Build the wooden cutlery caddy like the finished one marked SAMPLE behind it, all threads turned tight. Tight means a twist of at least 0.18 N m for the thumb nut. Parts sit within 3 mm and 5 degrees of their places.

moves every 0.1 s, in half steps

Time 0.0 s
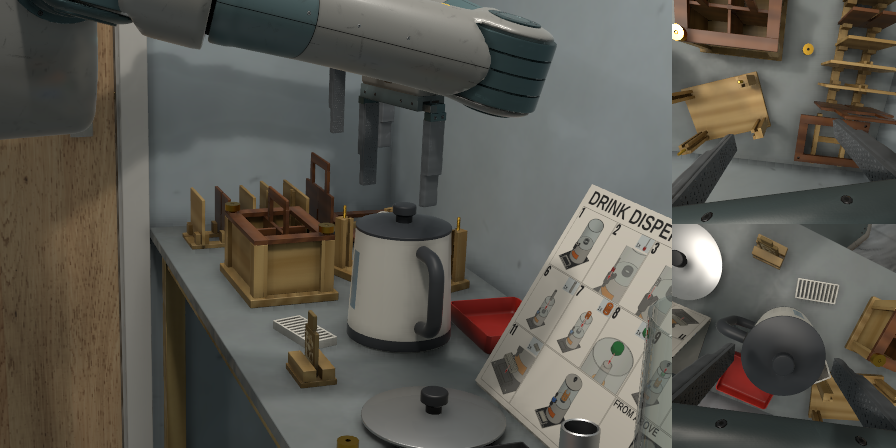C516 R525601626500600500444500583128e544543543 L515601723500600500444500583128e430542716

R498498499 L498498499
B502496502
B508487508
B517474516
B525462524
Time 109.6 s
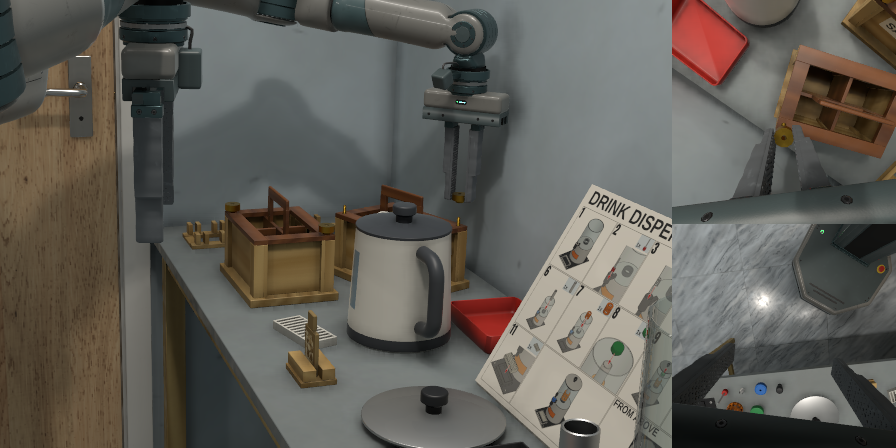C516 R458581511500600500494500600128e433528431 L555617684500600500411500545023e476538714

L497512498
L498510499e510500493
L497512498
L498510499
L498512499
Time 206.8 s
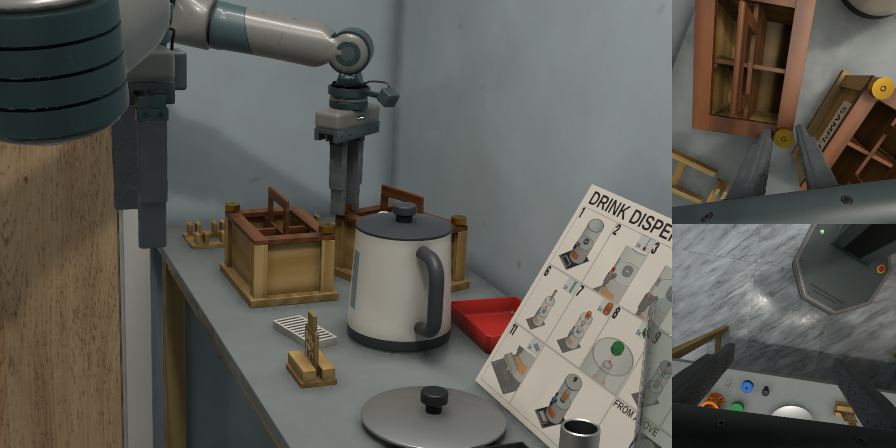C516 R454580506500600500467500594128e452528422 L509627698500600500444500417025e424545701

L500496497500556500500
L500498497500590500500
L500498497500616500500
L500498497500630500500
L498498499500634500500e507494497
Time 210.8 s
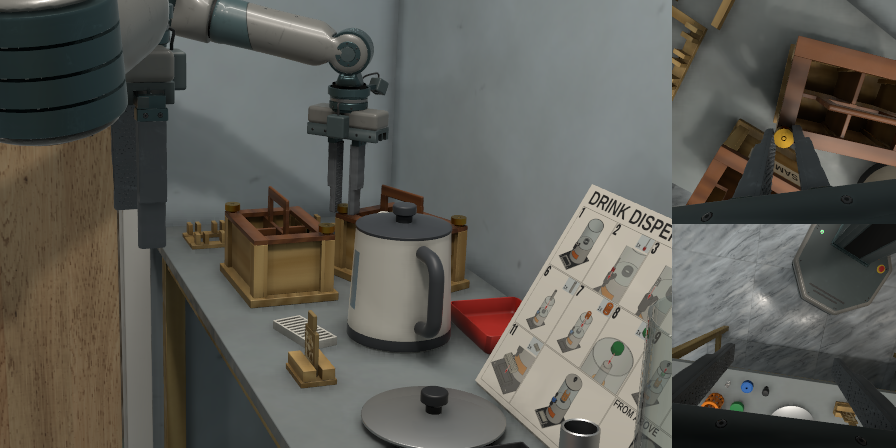C516 R454581506500600500467500594128e452528422 L508628698500600500588500452023e425542701

hold
hold
hold
L498498499500506500500
L498498499500514500500
L498498499500522500500
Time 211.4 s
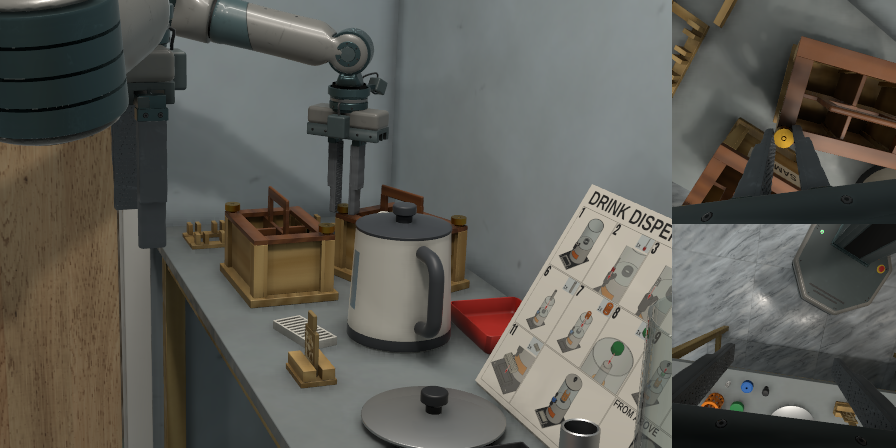C516 R454580506500600500467500594128e452528422 L508628698500600500588500452023e425542701

L498498499500522500500
L498498499500518500500
hold
hold
hold
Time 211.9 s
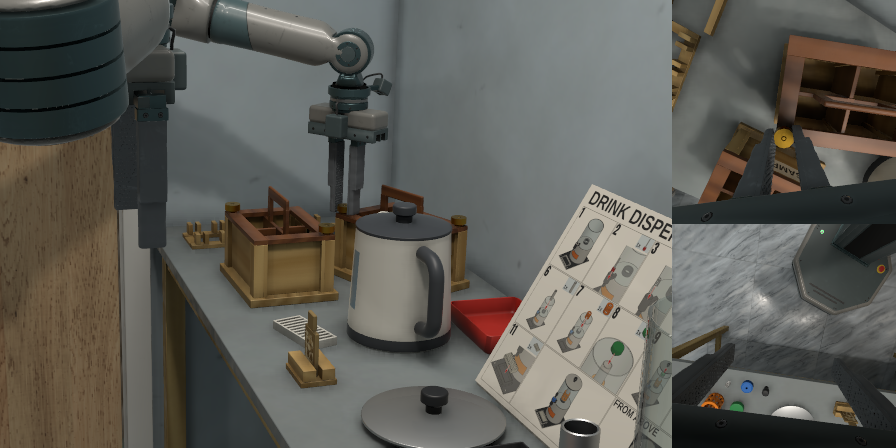C516 R454580506500600500467500594128e452528422 L508628698499600500582500443023e425542701

L498496499501502498537
L498490499
L498474499
L498454499
L498426499
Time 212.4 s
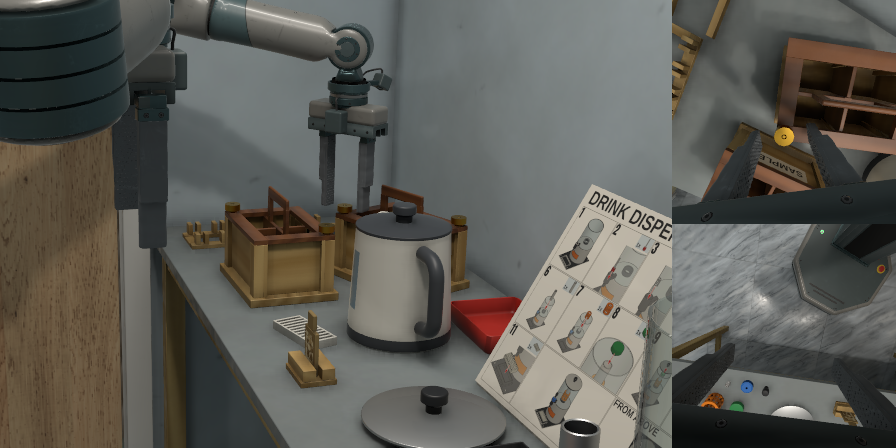C516 R454581506500600500467500594128e452528422 L509624698500600500582500443060e424541702

L497406498
L497400498
L495406497
L491420491
L486434485
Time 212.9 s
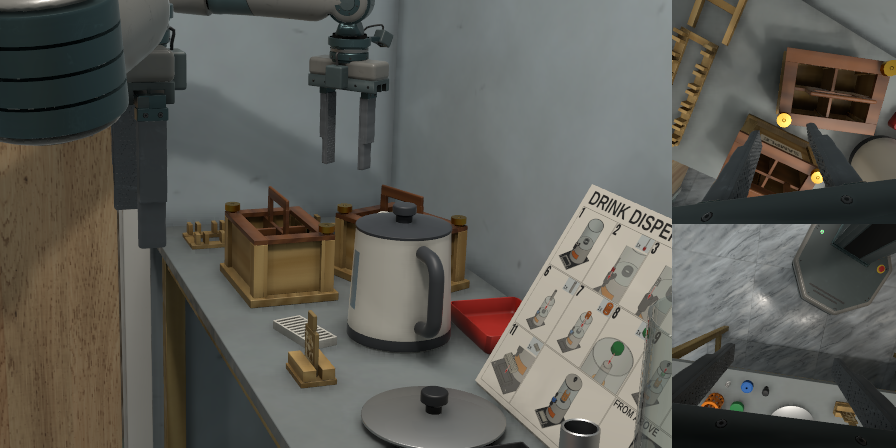C516 R454580506500600500467500594128e452528422 L508606698500600500582500443060e423534704

L478446479e491474509
L468454472e487478511
L460462464
L451470452
L442478446
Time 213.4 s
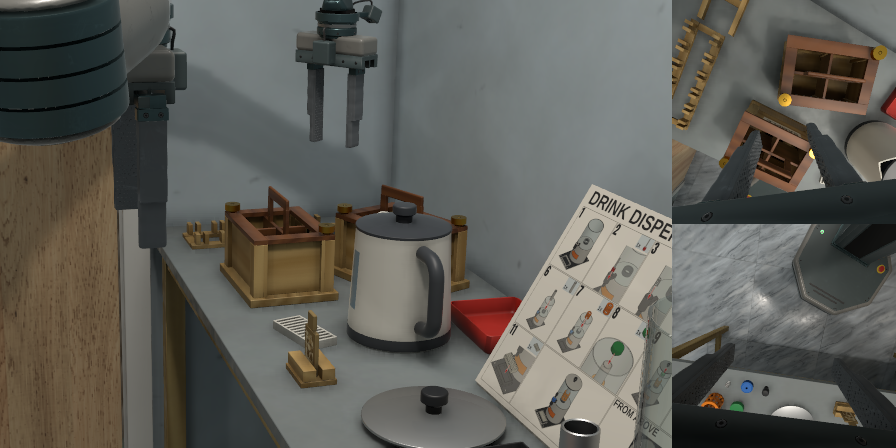C516 R454580506500600500467500594128e452528422 L502597692500600500582500443060e418530708

L434484438499500502500
L427490430
L420494426
L428498432
L442498446
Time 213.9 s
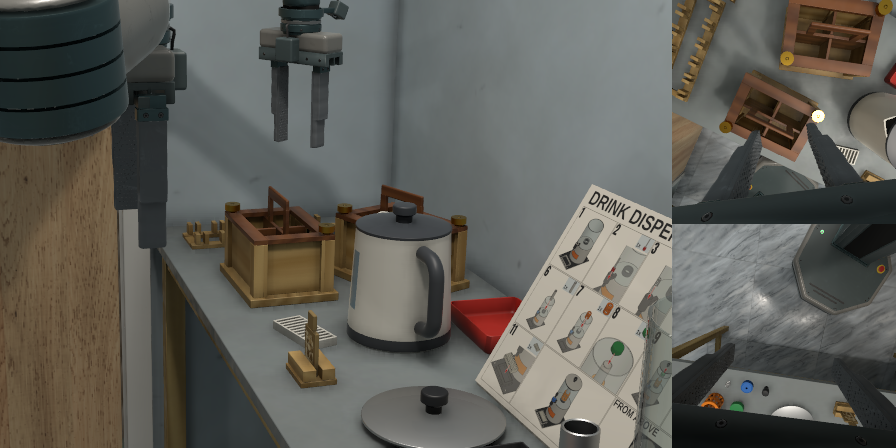C516 R454580506500600500467500594128e452528422 L487595678500600501582500443060e409529711

L466498466
L483498483
hold
hold
hold
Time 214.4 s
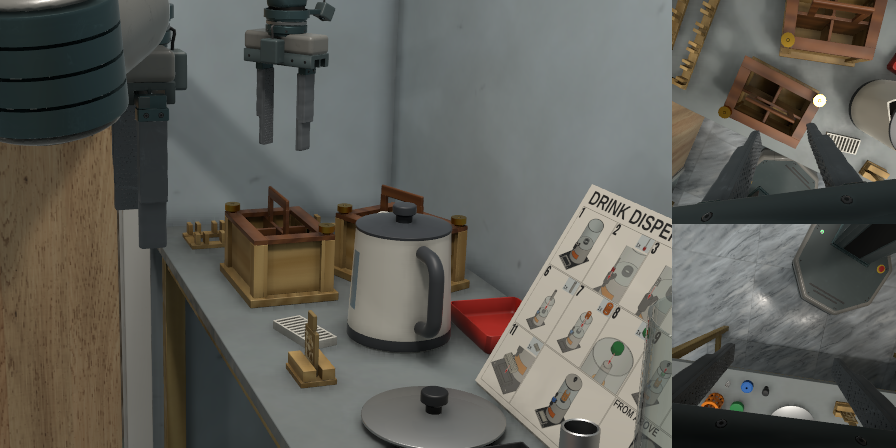C516 R454581506500600500467500594128e452528422 L483595674500600500582500443060e407528712

hold
hold
hold
hold
hold
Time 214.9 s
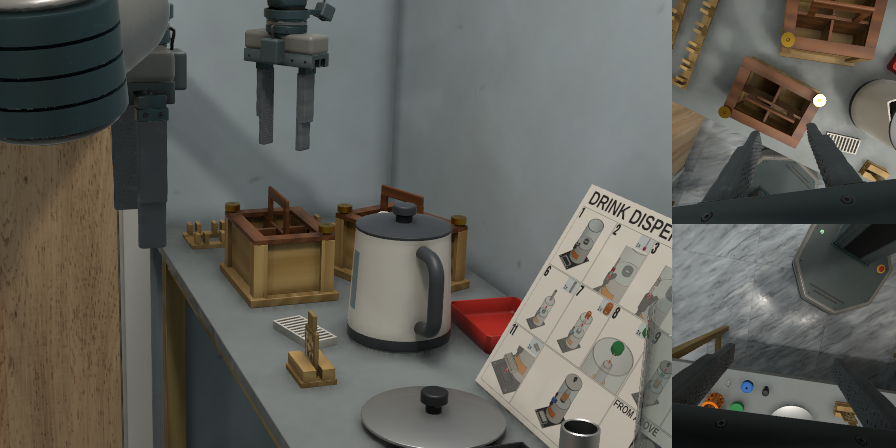C516 R454581506500600500467500594128e452528422 L483595674500600500582500443060e407528712

hold
hold
hold
hold
hold
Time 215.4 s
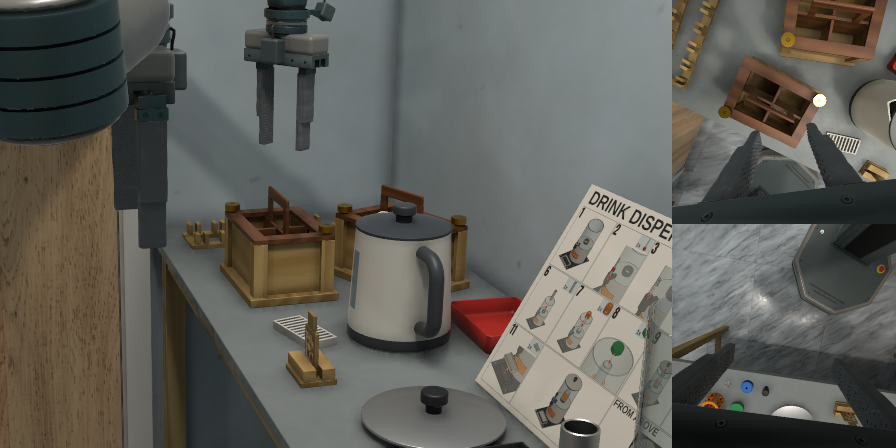C516 R454581506500600500467500594128e452528422 L483595674500600500582500443060e407528712

done
